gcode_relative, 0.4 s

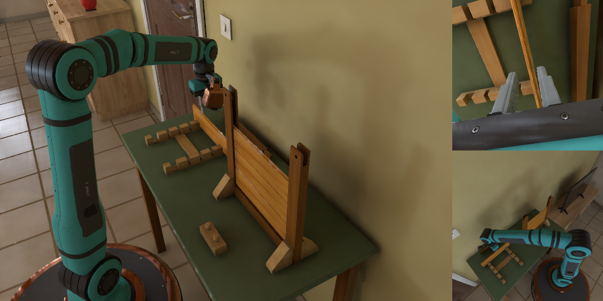R 428 531 842, 0 0 -100, 91 42 0, 28. Base. Camera 464 -731 1585, 1 80 -60, 100 -6 -5

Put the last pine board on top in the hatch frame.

G91 G1 X-0.2 Y0.2 Z-16.1 A-0.1 B0.0 C-0.5 S28.2
